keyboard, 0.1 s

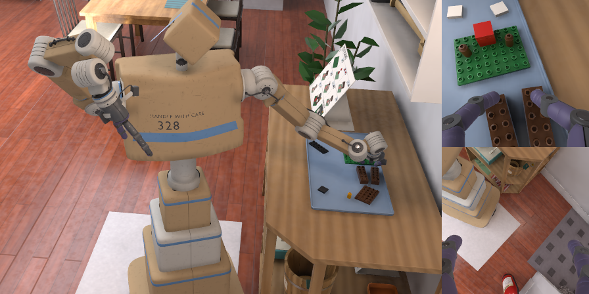R -214 771 1136, 39 92 7, 58 -18 -80, 126, tips 0 -74 146, 0 74 147. L 641 1222 1684, 19 80 56, 95 -1 -31, 37, tips 0 27 146, 0 -27 146. Base. Camera 2058, 1 57 82, 100 -2 0

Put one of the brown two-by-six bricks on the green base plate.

L> d5 f3 s10 k1 q1
